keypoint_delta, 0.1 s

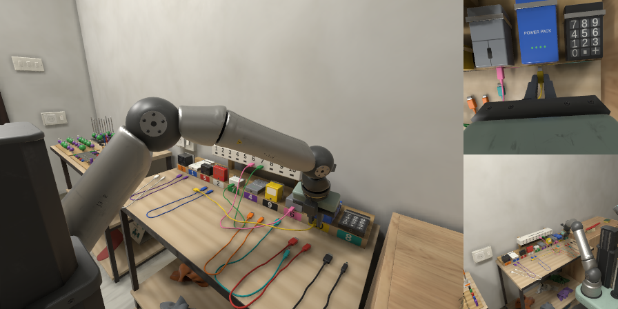R 254 374 526, 24 93 29, 77 0 -64, 12. Base. Camera 423, 1 31 95, 100 -2 0

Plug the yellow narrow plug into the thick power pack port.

R505498504510500493491500508
